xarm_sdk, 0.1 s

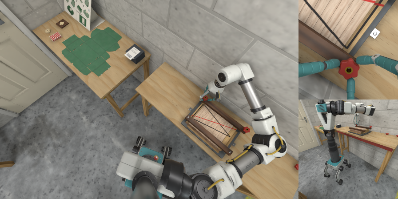R 561 -222 923, 1 0 -100, 31 95 0, 36, tips 0 -24 198, 24 9 199, -18 16 199. Base. Head 20 69. Camera 107 9 1788, 34 13 -93, 34 -94 -1
arm.set_servo_cartesian([561.1, -222.3, 922.9, 179.8, 0.3, 161.8])
arm.set_gripper_position(175)
arm.move_thumb(0.0, -23.7, 198.4)
arm.move_index(24.4, 8.8, 199.0)
arm.move_middle(-17.5, 15.9, 199.4)
base.move(0.0, 0.0, 0.0)
head.move(19.6, 68.6)

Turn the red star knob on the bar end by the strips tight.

arm.set_servo_cartesian([560.3, -220.9, 923.0, 179.8, 0.1, 162.0])
arm.set_gripper_position(183)
arm.move_thumb(0.0, -24.1, 197.3)
arm.move_index(26.4, 9.5, 199.0)
arm.move_middle(-17.6, 15.6, 198.4)
base.move(-0.1, -0.1, 0.0)
